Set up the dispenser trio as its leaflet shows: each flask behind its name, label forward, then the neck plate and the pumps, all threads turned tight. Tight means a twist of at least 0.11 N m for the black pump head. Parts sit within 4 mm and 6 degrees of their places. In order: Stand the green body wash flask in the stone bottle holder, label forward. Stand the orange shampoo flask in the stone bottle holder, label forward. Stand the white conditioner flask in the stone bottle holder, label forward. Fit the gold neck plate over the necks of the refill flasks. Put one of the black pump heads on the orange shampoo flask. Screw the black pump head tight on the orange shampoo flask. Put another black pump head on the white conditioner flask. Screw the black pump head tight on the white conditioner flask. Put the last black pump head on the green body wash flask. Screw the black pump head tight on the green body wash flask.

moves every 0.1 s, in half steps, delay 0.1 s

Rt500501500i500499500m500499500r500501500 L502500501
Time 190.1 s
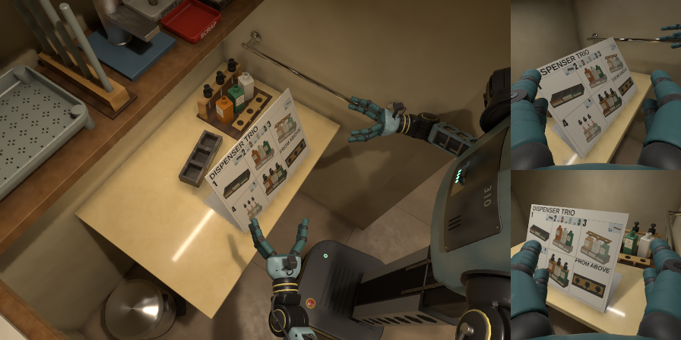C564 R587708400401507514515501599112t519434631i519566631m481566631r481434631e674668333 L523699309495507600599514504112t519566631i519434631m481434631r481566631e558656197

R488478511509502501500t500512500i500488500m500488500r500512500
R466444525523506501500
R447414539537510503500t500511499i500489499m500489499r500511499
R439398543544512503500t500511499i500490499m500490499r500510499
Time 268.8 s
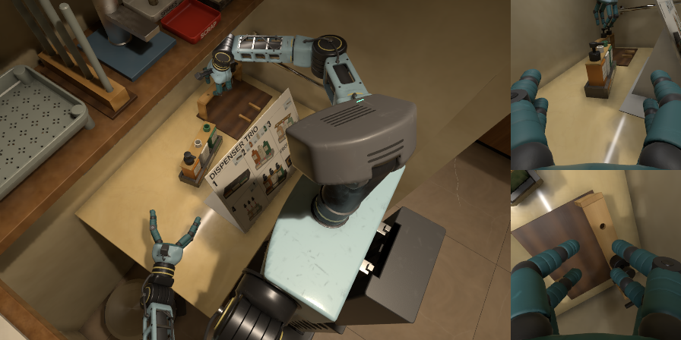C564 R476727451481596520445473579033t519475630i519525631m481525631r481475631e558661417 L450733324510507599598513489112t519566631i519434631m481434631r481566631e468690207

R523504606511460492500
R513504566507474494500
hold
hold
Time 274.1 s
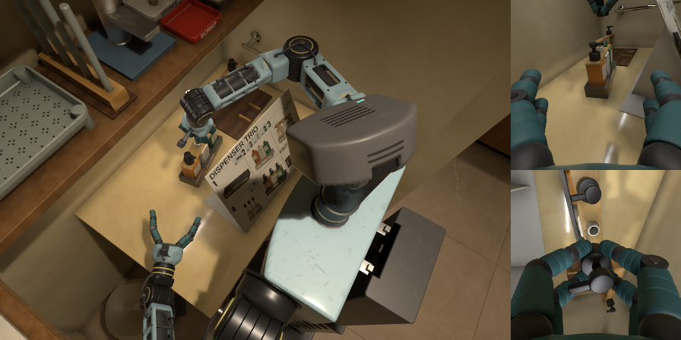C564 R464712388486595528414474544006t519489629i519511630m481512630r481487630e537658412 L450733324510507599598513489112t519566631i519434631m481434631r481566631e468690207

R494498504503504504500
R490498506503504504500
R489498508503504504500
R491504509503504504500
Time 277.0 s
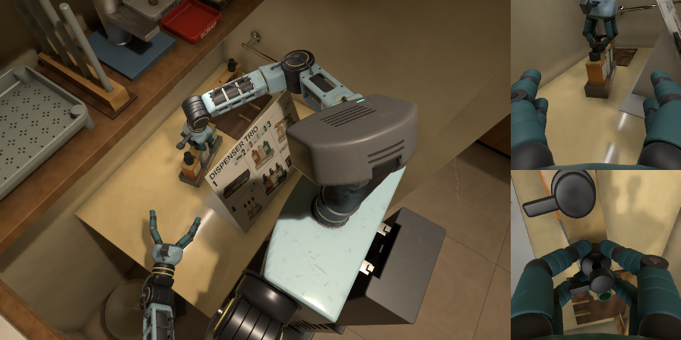C564 R461738395489598516420481557006t519489629i519511630m481512630r481487630e538668410 L450733323510507599598513489112t519566631i519434631m481434631r481566631e468690207

R501502498500544500500t499506498m500486494
R501500498500536500500t499502499i500494497m500492496r500508496
R502500501500526500500t499494501i500504500m500503500r500498500
R502500501496514500500t499489502i500511502m500510501r500490501
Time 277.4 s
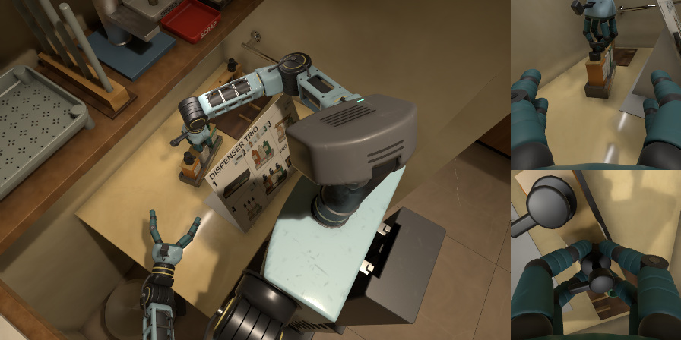C564 R461738395493598518436482574006t519488629i519511630m481512630r481487630e536670409 L450733324510507599598513489112t519566631i519434631m481434631r481566631e468690207

R502502501490506498500t500491502
R502500501483500494500t500493501i500510502m500509501r500491501
R502500501479498492500t500498500i500504500m500504500r500496500
R502500501477496493500m500501500r500499500
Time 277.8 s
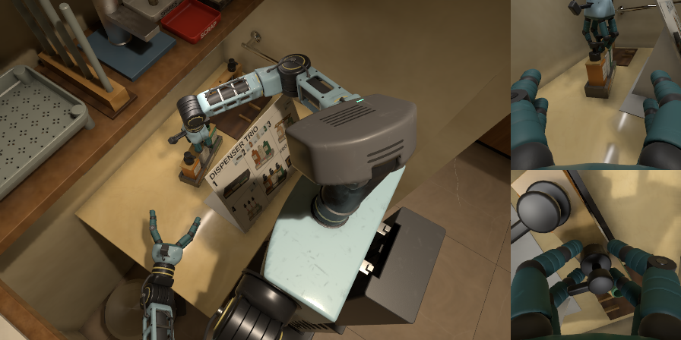C564 R461738395495599514440486579027t519478631i519521631m481521631r481479631e536670408 L450733324510507599598513489112t519566631i519434631m481434631r481566631e468690207

R501500503477488493500t500501500i500498500m500499500r500501500
R504500502484452492500t500505499i500493499m500493499r500507499e494492499
R504498502491412496500t500501500i500499500m500499500r500501500
R504498500498380499500t500505499i500494498m500494498r500506498
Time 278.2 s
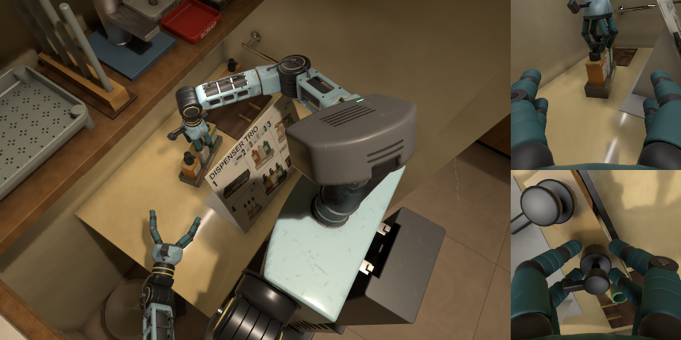C564 R461738395499600501434498575025t519479631i519520631m481521631r481479631e536670408 L450733324510507599598513489112t519566631i519434631m481434631r481566631e468690207

R504498500500366500500t500499500i500502500m500501500r500499500
R503500499500362500500
R503500499501360498500e491486500
R500500500500360500500
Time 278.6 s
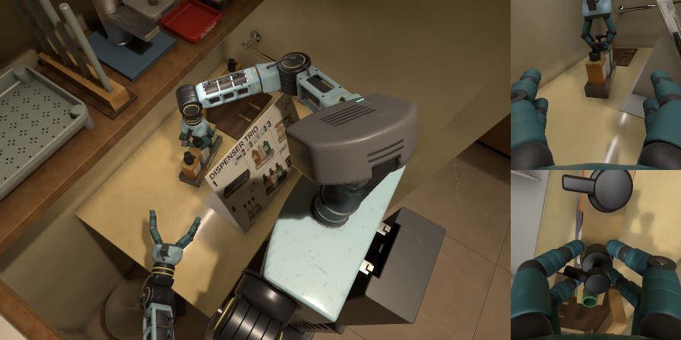C564 R461738395499600500401499514023t519480631i519519630m481519630r481481630e536669409 L450733324510507599598513489112t519566631i519434631m481434631r481566631e468690207

R502498501500364500500t500504501i500496501m500496501r500504501
R500498500500380500500t500504500
R500498500500404500500t500505500i500495500m500496500r500504500
R501498498502440501500t500506500i500494500m500495500r500505500
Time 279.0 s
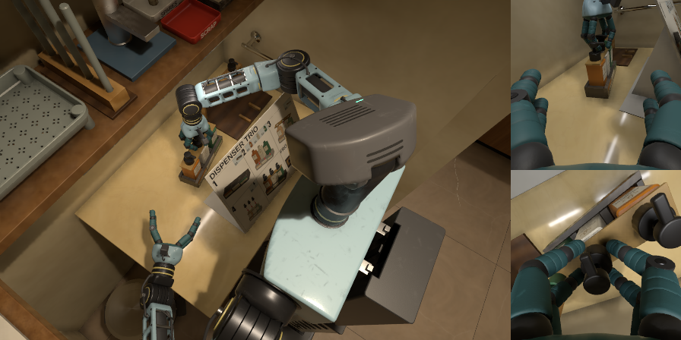C564 R461738395500600500419500441019t519482631i519518631m481517631r481482631e535667409 L450733324510507599599513489112t519566631i519434631m481434631r481566631e468690207

R501498498500470500500i500494500m500495500r500506500
Rt500500499i500497500m500495500
Rt500503498i500495498m500496498r500504498
Rt500507497i500489495m500491496r500510496
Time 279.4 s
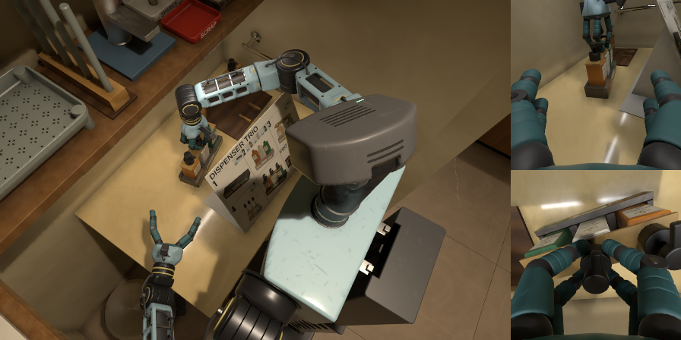C564 R461738395500600500437500422012t519486631i519514632m481514632r481486632e535667409 L450733324510507599598513489112t519566631i519434631m481434631r481566631e468690207

Rt500509498i500488495m500489495r500512495
R503500499502524501500r500511495
R503500499502568501500
R503500499500610500500t500507497e501506498
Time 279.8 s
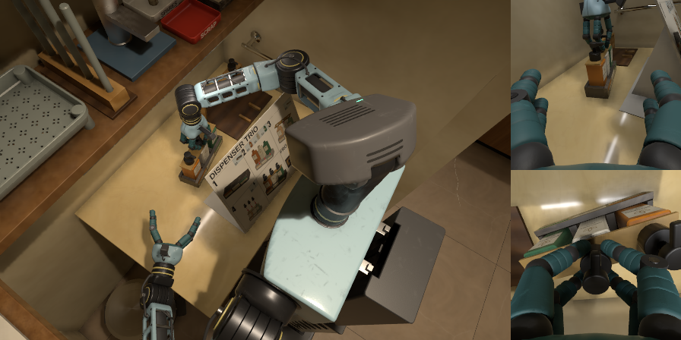C564 R460738395500600500436500424009t519487631i519513631m481513631r481487631e534667409 L450733324510507599598513489112t519566631i519434631m481434631r481566631e468690207

R502500501500636500500i500488495m500488495r500511495
R502500501500644500500t500508496i500486494m500487494r500512494
R503500499500646500500t499509496i500485493m500485493r500514494e501506498
R503500499499646502500i500484492
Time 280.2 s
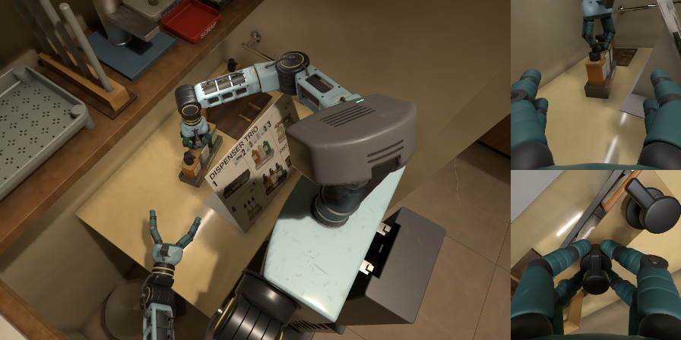C564 R460738395500600500402500480009t519488630i519513631m481513631r481488631e535668408 L450733324510507599598513489112t519566631i519434631m481434631r481566631e468690207

R503500499499648502500i500484493
R503500499500648500500i500485493
R503500499500648500500e500512496
R503500499500646500500
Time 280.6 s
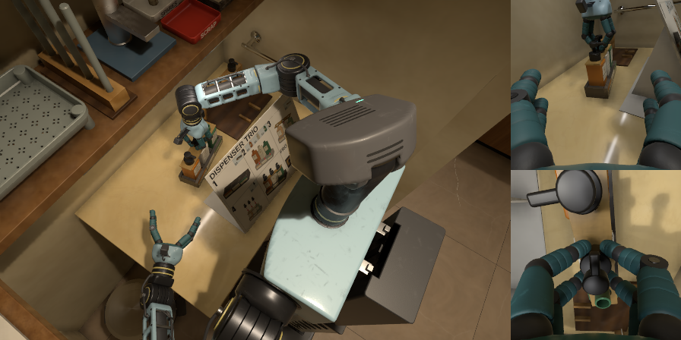C564 R461739395500600500419500559008t519488630i519512631m481512630r481488630e535670408 L450733324510507599598513489112t519566631i519434631m481434631r481566631e468690207

R501500498500646500500
R503500499500646500500e499508497
R503500499500648500500
R502500501502648501500
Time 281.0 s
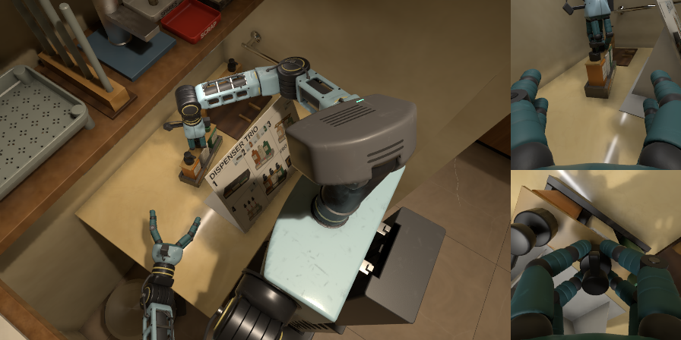C564 R461739395500600500489500599008t519488630i519512630m481512630r481488630e535672407 L450733324510507599598513489112t519566631i519434631m481434631r481566631e468690207

R500500500502648501500
R501500498500628500500t500505498i500492497m500492497r500507497
R503500499500594500500t500501500i500499500m500501500r500499500
R503498499500554500500t500498500i500502500m500502500r500498500e498500499
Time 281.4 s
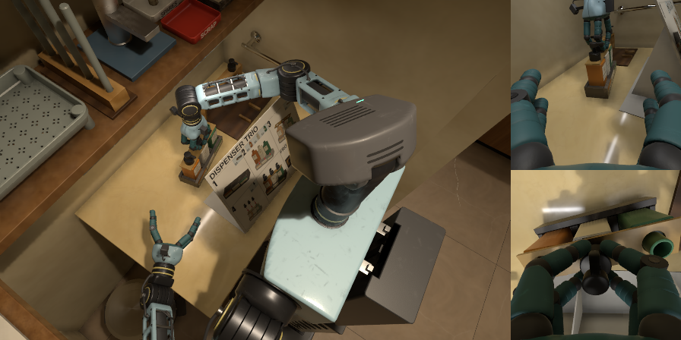C564 R461739395500600500565500576008t519487630i519512631m481512630r481488630e536674407 L450733324510507599598513489112t519566631i519434631m481434631r481566631e468690207

R503498499500520500500t500496500i500504500m500504500r500496500
R502498501502476501500t500499500i500501500m500501500r500499500
R501498503500426500500t500498500i500502500m500502500r500498500
R501498503500384500500t500496500i500504500m500504500r500496500
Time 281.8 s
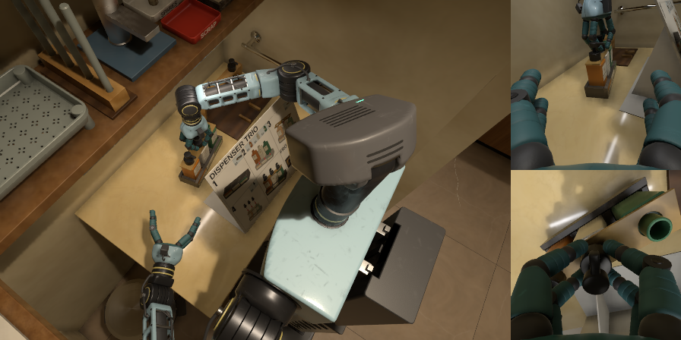C564 R461739395500600500579500562015t519484631i519516631m481516631r481484631e536674407 L450733324510507599598513489112t519566631i519434631m481434631r481566631e468690207

R501498503500362500500i500505500r500496500e496486503
R502498501500356500500t500497500m500503500r500497500
R502498501500354500500m500502500
R503498499500354500500r500499500
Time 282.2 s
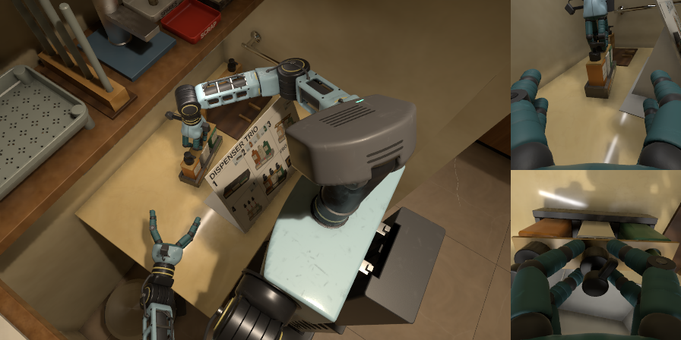C564 R460739396500600500521500598023t519481631i519520631m481519631r481480631e535672407 L450733324510507599598513489112t519566631i519434631m481434631r481566631e468690207

R502498501499354502500e496486503
R503500499500354500500
R502500501500354500500
R503498499500354500500
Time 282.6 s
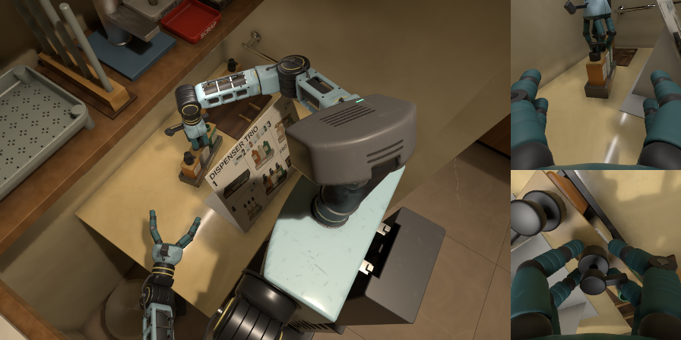C564 R460739396500600500442500582024t519480631i519521631m481520631r481479631e535670408 L450733324510507599598513489112t519566631i519434631m481434631r481566631e468690207

R503498499500354500500
R503498499500354500500e495488502
R502500501500354500500
R502498501500354500500
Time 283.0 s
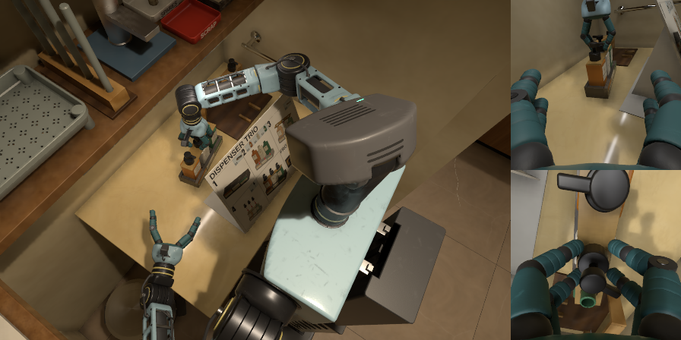C564 R460739395500600500401500513024t519480631i519521631m481521631r481479631e535669408 L450733324510507599598513489112t519566631i519434631m481434631r481566631e468690207

R502498501500354500500
R503498499500352500500e496492500
R503500499500352500500
R503500499502354501500
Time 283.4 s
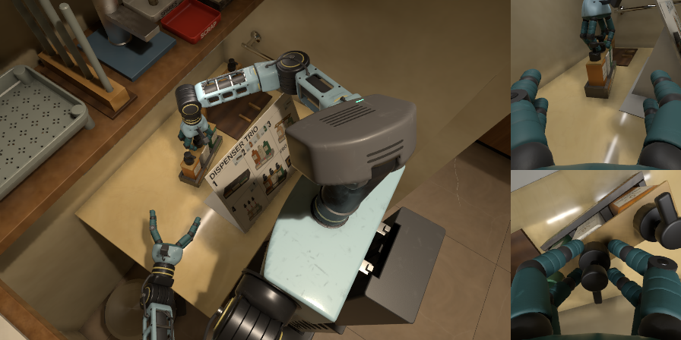C564 R460739396499600500423499436024t519480631i519521631m481521631r481479631e535668409 L450733324510507599598513489112t519566631i519434631m481434631r481566631e468690207

R503498499502354501500e491488500
R503498499502354501500
R503498499501354498500
R503498499501366498500t500504500i500495500m500496500r500504500
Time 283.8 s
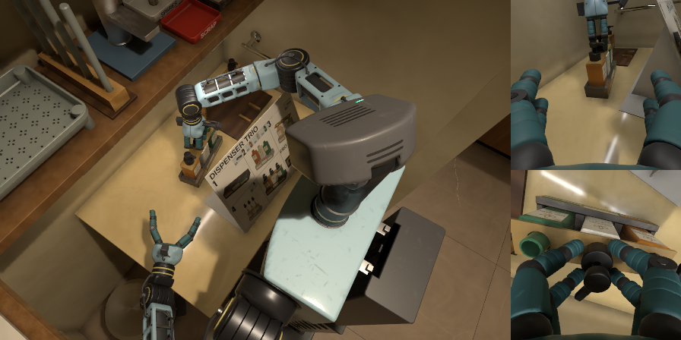C564 R460739396499600500496500400024t519480631i519521631m481521631r481479631e534666409 L450733324510507599598513489112t519566631i519434631m481434631r481566631e468690207

R504500497500388500500
R504500497500420500500t500504500i500495500m500496500r500504500
R504500497500454500500t500504500i500495500m500496500r500504500
Rt500504500i500495500m500496500r500504500
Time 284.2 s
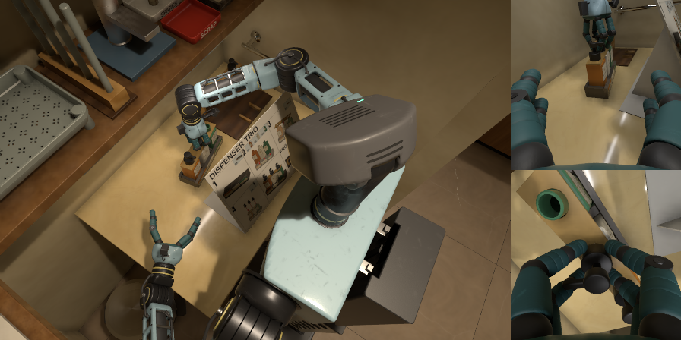C564 R461739395500600500559500419017t519484631i519517631m481517631r481483631e534665409 L450733324510507599598513489112t519566631i519434631m481434631r481566631e468690207

Rt500504500i500495500m500496500r500504500
Rt499499500i500500499m500495500r500505500
Rt499502499i500494498m500496499r500504499
R500498500499508502500t500507497i500488495m500490496r500509496
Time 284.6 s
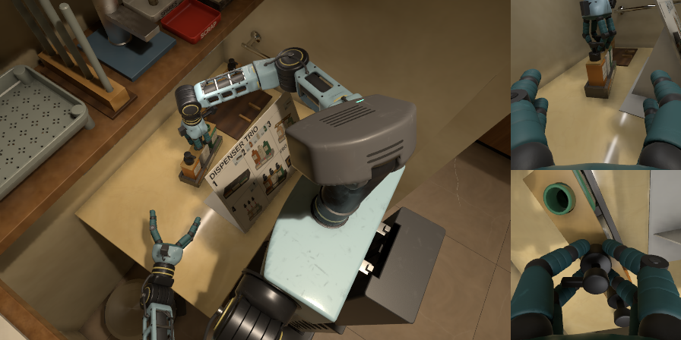C564 R461739395500600500566500425012t519486631i519515632m481514631r481486631e534665409 L450733324510507599598513489112t519566631i519434631m481434631r481566631e468690207

R500500500499546502500t500508497i500487495m500490495r500510495e500496500
R503500499500590500500
R503500499500626500500i500488495m500490495r500510495
R503500499500642500500t500508497i500487495m500488495r500512495
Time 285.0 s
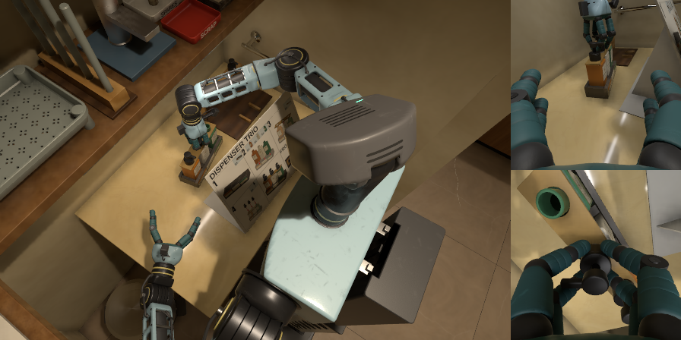C564 R460739395500600500550500413009t519487630i519513631m481513631r481487630e534665409 L450733324510507599598513489112t519566631i519434631m481434631r481566631e468690207

R501500498500646500500t500509497i500485494m500487495r500513495
R501500498500646500500t500510496m500486494r500514494e499506497
R501500498500646500500
R501500498500646500500
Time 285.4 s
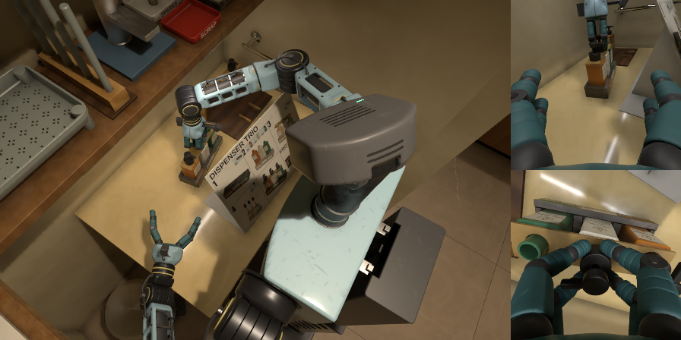C564 R460739395500600500472500404008t519487630i519512631m481512630r481488630e534667408 L450733324510507599598513489112t519566631i519434631m481434631r481566631e468690207

R501498498500646500500
R503498499500648500500i500485493e499506497
R500500500499648502500
R502500501499648502500
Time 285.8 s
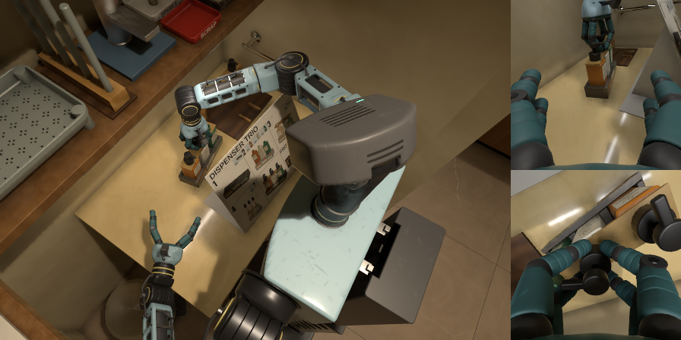C564 R460739395500600500410500456007t519488630i519512631m481512630r481488630e534668408 L450733324510507599598513489112t519566631i519434631m481434631r481566631e468690207

R502500501499646502500
R503498499500646500500e499508497
R503500499500646500500
R501498498500646500500
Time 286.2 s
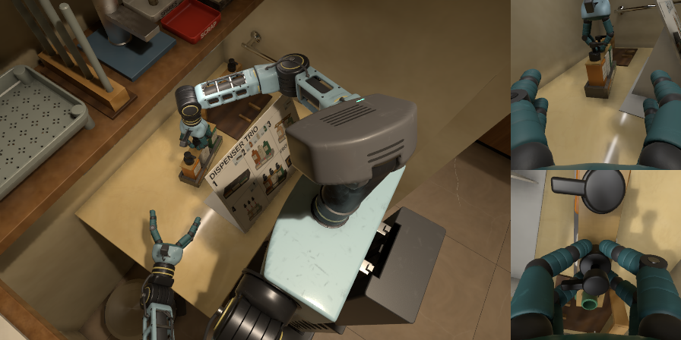C564 R460739395500600500407500536006t520489630i519511630m481512630r481488630e535670408 L450733324510507599598513489112t519566631i519434631m481434631r481566631e468690207

R500498500500646500500
R502498501499646502500e499510497
R502500501499648502500
R503500499501648503500
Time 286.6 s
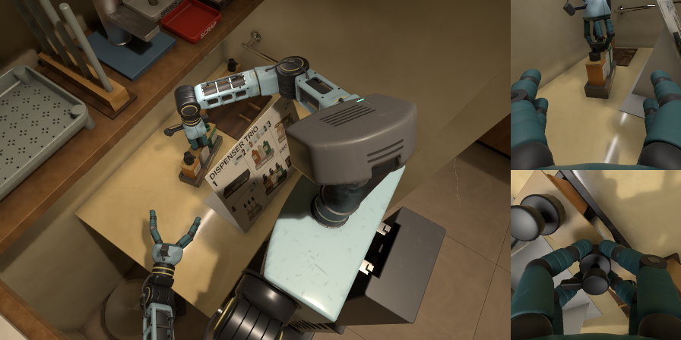C564 R460739395500600500464500593006t520489630i519511630m481512630r481488630e535671407 L450733324510507599598513489112t519566631i519434631m481434631r481566631e468690207

R503500499500646500500
R503500499500640500500t499507497e500510496
R503498499500612500500t499503498i500492496m500492496r500508496
R502498501502576501500t499495500i500503499m500503499r500498499
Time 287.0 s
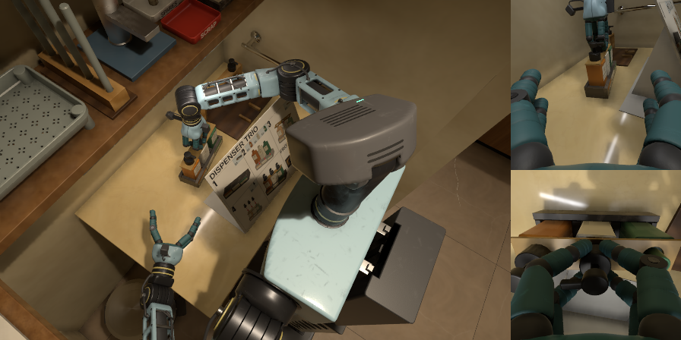C564 R460739395500600500544500590006t520489630i519511630m481512630r481488630e535673407 L450733324510507599598513489112t519566631i519434631m481434631r481566631e468690207

R503498499502536501500t499489501i500511501m500510501r500490501
R501496498500500500500t499492501i500509501m500508501r500492501
R502496496500452500500i500508501m500506501r500493501
R501496498500406500500i500503501m500502501r500498501
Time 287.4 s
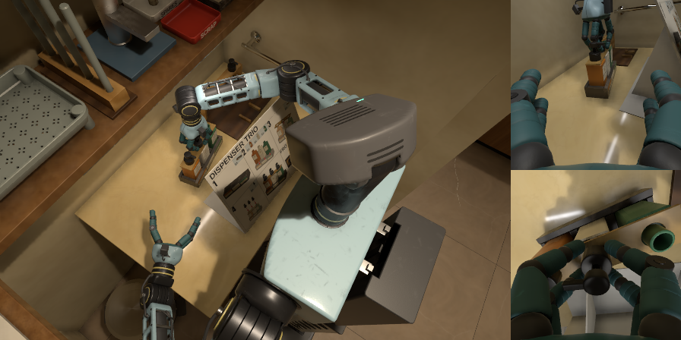C564 R460739395500600500569500572022t519480630i519518631m481519631r481481631e536674407 L450733324510507599598513489112t519566631i519434631m481434631r481566631e468690207

R503498499500374500500i500501500
R502498501500362500500e494484504
R503500499500358500500i500499500r500501500
R503500499500358500500
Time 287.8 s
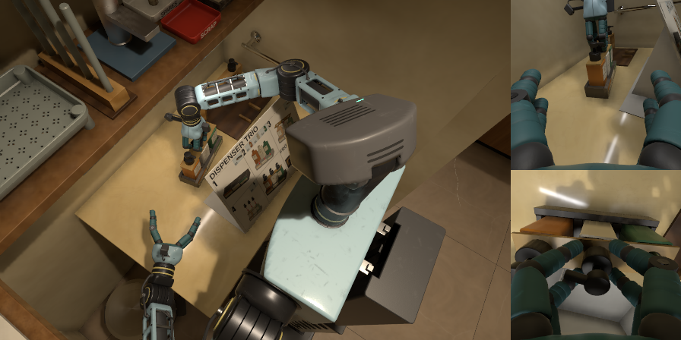C564 R460739395500600500517500599026t518479631i519521631m481521631r481479631e535673407 L450733324510507599598513489112t519566631i519434631m481434631r481566631e468690207

R503498499500356500500
R502498501500356500500
R502498501500356500500e496486503
R502500501500358500500
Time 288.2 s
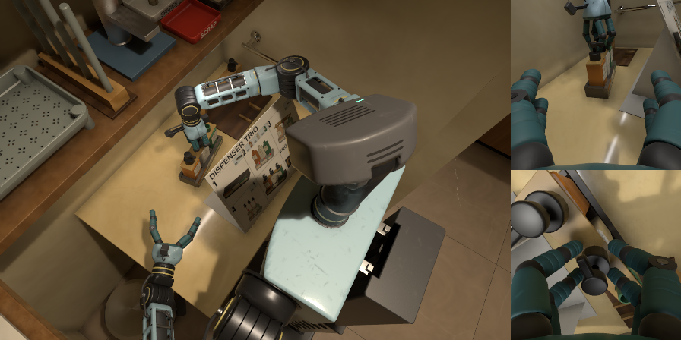C564 R460739395500600501440500580025t518479631i519521631m481521631r481479631e535671408 L450733324510507599598513489112t519566631i519434631m481434631r481566631e468690207

R503498499500358500500
R503500499500358500500
R503498499500356500500
R503498499500356500500e491488500
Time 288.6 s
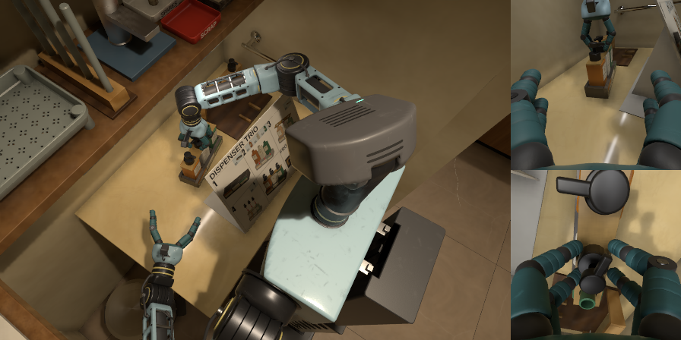C564 R460739395500600500401499513025t518479631i519521631m481521631r481479631e535669408 L450733324510507599598513489112t519566631i519434631m481434631r481566631e468690207

R502498501500356500500
R502498501500358500500
R502500501501358498500
R503498499501358498500
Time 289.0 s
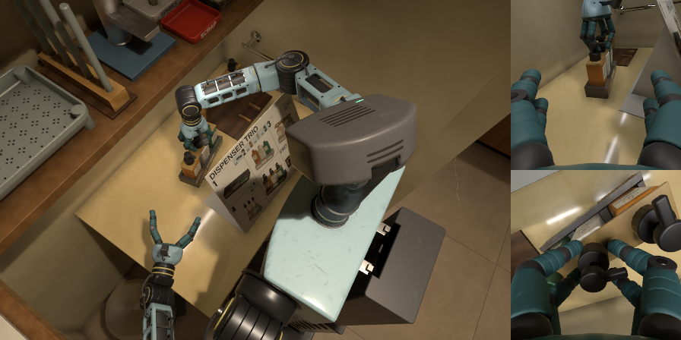C564 R460739395499600500423499437025t518479631i519521631m481521631r481479631e534667408 L450733324510507599598513489112t519566631i519434631m481434631r481566631e468690207

R503500499500356500500e494490499
R503500499500356500500
R503500499500356500500
R503498499502362501500t500504501i500494500m500494500r500506500
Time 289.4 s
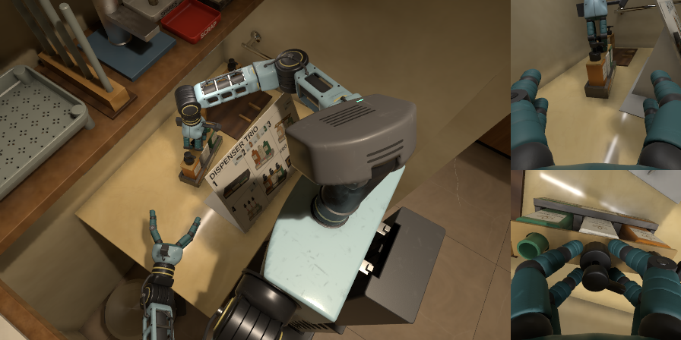C564 R460739395500600500492500400025t518479631i519521631m481521631r481479631e534666408 L450733324510507599598513489112t519566631i519434631m481434631r481566631e468690207

R503498499502380501500
R503498499502404501500t500505500i500494500m500494500r500506500
R503498499500438500500t500506500i500494500m500494500r500506500
Rt500501500i500499500m500494500r500506500
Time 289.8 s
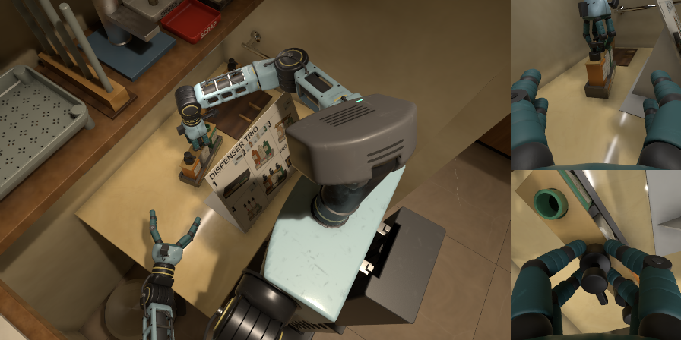C564 R460739395500600500559500419017t518483631i519516631m481516631r481484631e534666409 L450733324510507599598513489112t519566631i519434631m481434631r481566631e468690207

Rm500494500r500501500
Ri500500499m500493499r500500499
Rm500492499
Rt500502499i500498499m500496498r500504498
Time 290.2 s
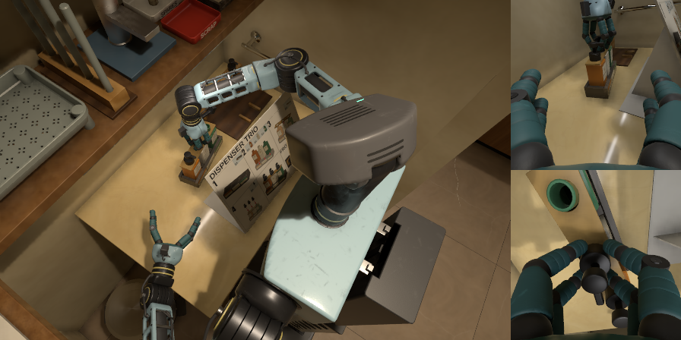C564 R460739395500600500570500428015t519484632i519515632m481512632r481485632e534665409 L450733324510507599598513489112t519566631i519434631m481434631r481566631e468690207

R502500501500524500500t500507497i500491497m500492496r500511496e494492499
R502500501500564500500t500511496i500486495m500486493r500517494
R501500498500602500500t500512495i500483493m500482491r500518492
R501500498500626500500
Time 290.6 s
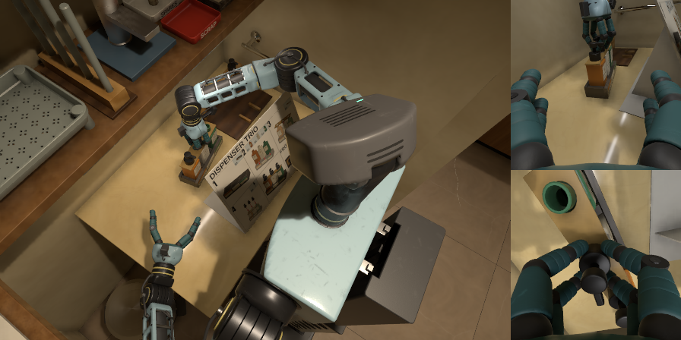C564 R460739395500600500561500421011t519486631i519513631m481510631r481488631e533665409 L450733324510507599598513489112t519566631i519434631m481434631r481566631e468690207

R501500498500634500500r500516493
R502500501500636500500t499509497
R500500500500636500500e499506497
R500498500500636500500
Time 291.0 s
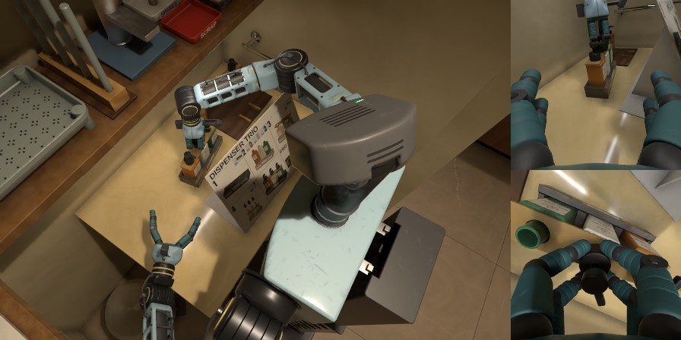C564 R460739395500600500493500400008t519487630i519512630m481509631r481489631e534666408 L450733324510507599598513489112t519566631i519434631m481434631r481566631e468690207

R500498500500636500500
R500500500499636502500
R503500499499636502500
R503500499500636500500e501506498
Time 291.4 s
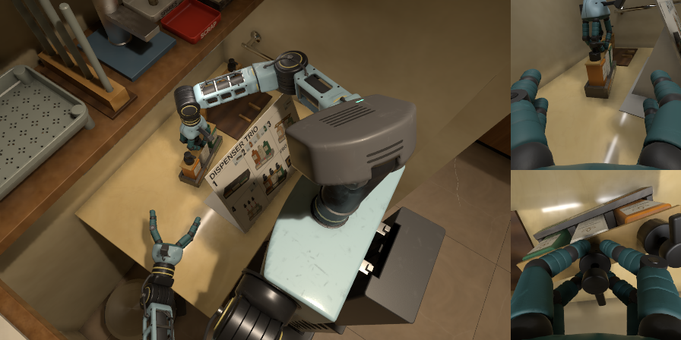C564 R460739395500600500426500433008t519487630i519512630m481509631r481489631e534668408 L450733324510507599598513489112t519566631i519434631m481434631r481566631e468690207

R503500499500636500500
R502500501500636500500
R502500501500636500500
R502500501499636502500e501508498
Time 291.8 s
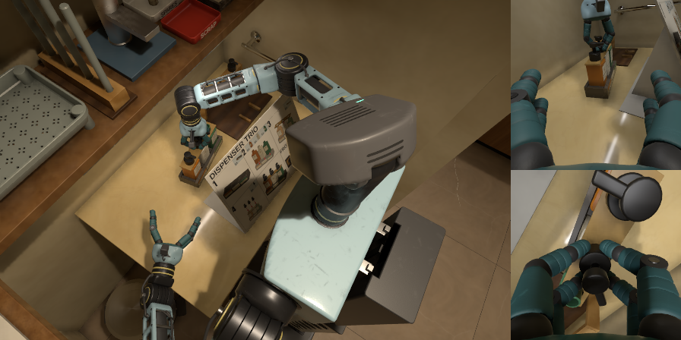C564 R460739395500600500400500503008t519487630i519512630m481509631r481489631e534669408 L450733324510507599598513489112t519566631i519434631m481434631r481566631e468690207

R502500501500636500500
R502500501499636502500
R503500499500636500500
R503500499502634501500e501506498
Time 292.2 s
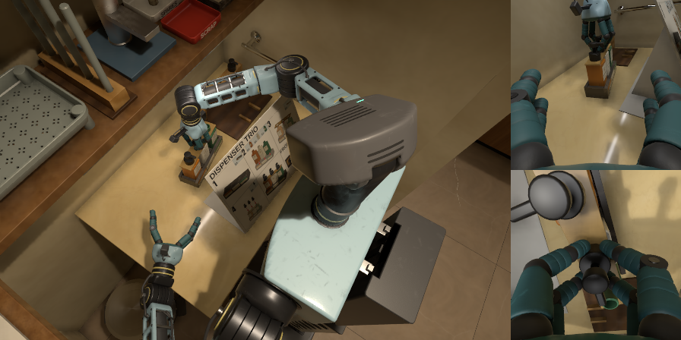C564 R460739395500600500431500572008t519487630i519512630m481509631r481489631e534670407 L450733324510507599598513489112t519566631i519434631m481434631r481566631e468690207

R503500499502636501500
R503500499502636501500
R503500499499636502500
R502500501499636502500
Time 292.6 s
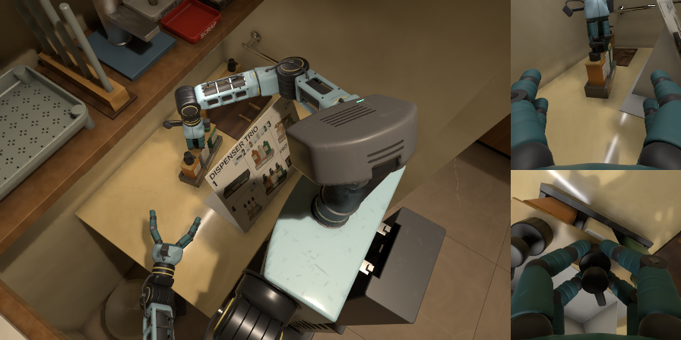C564 R460740395500600500500500600009t519487630i519512630m481509631r481489631e535672407 L450733324510507599598513489112t519566631i519434631m481434631r481566631e468690207

R502500501499612502500
R502500501502572501500
R500500500502534501500
hold
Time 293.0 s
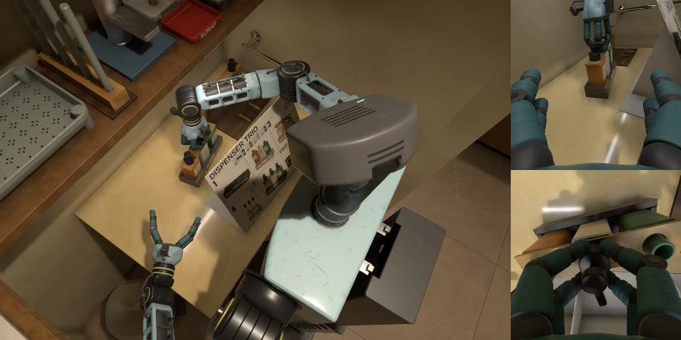C564 R460740395500600500560500580008t519487630i519511630m481509631r481490631e536674407 L450733323510507599598513489112t519566631i519434631m481434631r481566631e468690207

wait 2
Rt500507497i500489495m500487494r500511495
Rt500502499i500496498m500496498r500504498
Rt500499500i500501500m500501500r500499500
Rt500497500i500503500m500503500r500497500
Rt500495500i500505500m500504500r500495500
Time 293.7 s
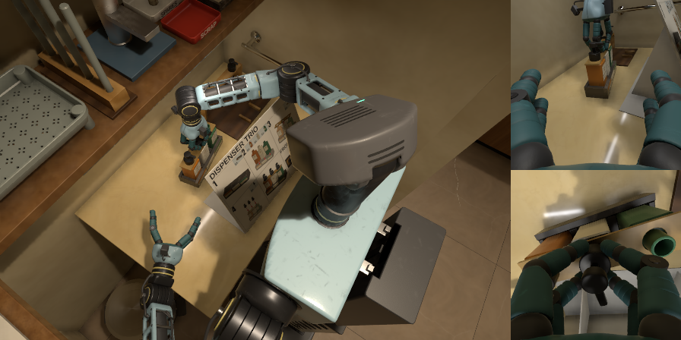C564 R460740395500600500564500577011t519485631i519513631m481511631r481489630e535674406 L450733324510507599598513489112t519566631i519434631m481434631r481566631e468690207

Rt500492500i500508500m500511499r500489500
Ri500510501m500512500r500488501
Rt499498501r500490501
R504498500500494500500t499499500i500504500m500504500r500495500
